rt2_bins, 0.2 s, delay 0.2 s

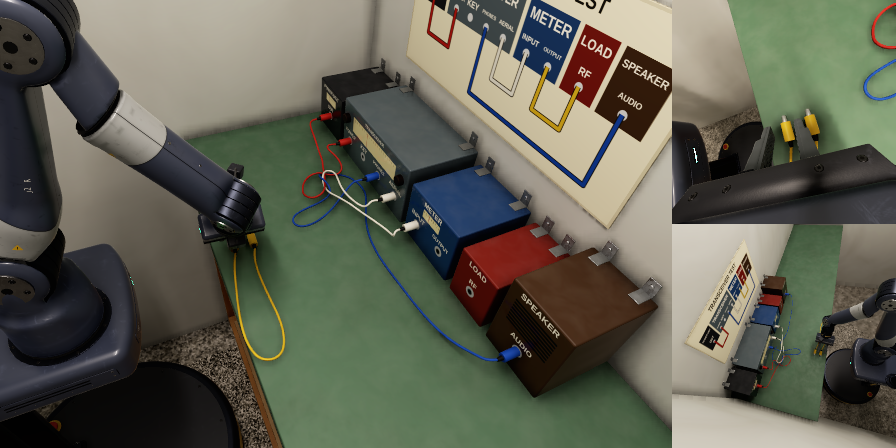R 384 65 48, 3 55 -84, 100 -7 -1, 31. Base. Camera 293 -584 730, 31 62 -72, 91 -41 4

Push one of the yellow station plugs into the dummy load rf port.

0 128 128 123 128 128 128 184 128 128 128
